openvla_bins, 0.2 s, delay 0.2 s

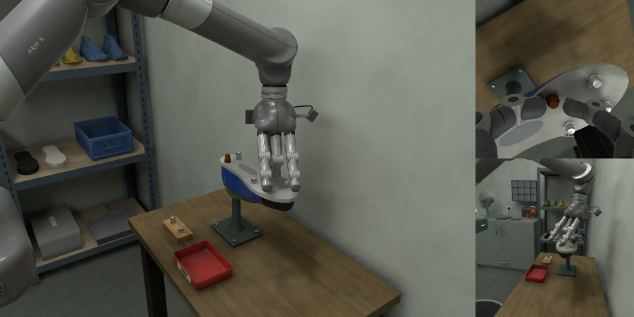R 82 35 936, 0 97 26, 6 26 -96, 19, tips 0 -22 158, 30 121 161, 0 20 160, -30 122 159. Camera 644, 0 -91 -41

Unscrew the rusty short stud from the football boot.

128 128 129 128 200 161 31 128 128 128 128 128 128 128 128 128 128 128 128
